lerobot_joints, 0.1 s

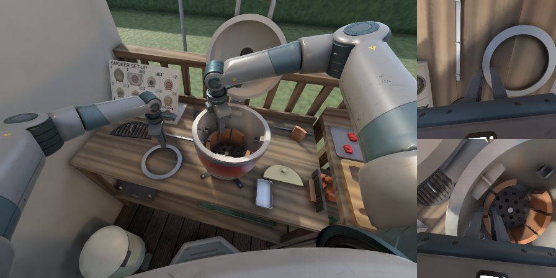R joints 95 28 -110 103 -93 79 155, 594 -142 183, 3 -12 -99, -98 -18 0, 20. L joints 73 24 -96 78 76 -75 -42, 666 130 43, 0 0 -100, -99 16 0, 20. Torso joints 726. Base. Head -9 52. Camera 132 -12 724, 60 -10 -79, -16 -99 0
{"right_j1.pos": 95.0, "right_j2.pos": 27.6, "right_j3.pos": -109.6, "right_j4.pos": 102.8, "right_j5.pos": -93.0, "right_j6.pos": 78.5, "right_j7.pos": 154.8, "right_grip.pos": 16, "left_j1.pos": 73.0, "left_j2.pos": 23.7, "left_j3.pos": -95.6, "left_j4.pos": 77.9, "left_j5.pos": 76.5, "left_j6.pos": -74.9, "left_j7.pos": -42.1, "left_grip.pos": 15, "t1.pos": 726.0, "forward.pos": 0.0, "left.pos": 0.0, "turn_left.pos": 0.0, "pan.pos": -9.4, "tilt.pos": 51.9}

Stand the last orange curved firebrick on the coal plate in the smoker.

{"right_j1.pos": 99.8, "right_j2.pos": 33.4, "right_j3.pos": -107.6, "right_j4.pos": 109.6, "right_j5.pos": -90.0, "right_j6.pos": 81.3, "right_j7.pos": 146.8, "right_grip.pos": 16, "left_j1.pos": 73.0, "left_j2.pos": 23.7, "left_j3.pos": -95.6, "left_j4.pos": 78.0, "left_j5.pos": 76.4, "left_j6.pos": -74.9, "left_j7.pos": -42.0, "left_grip.pos": 15, "t1.pos": 726.0, "forward.pos": 0.0, "left.pos": -0.1, "turn_left.pos": 0.0, "pan.pos": -9.3, "tilt.pos": 51.9}
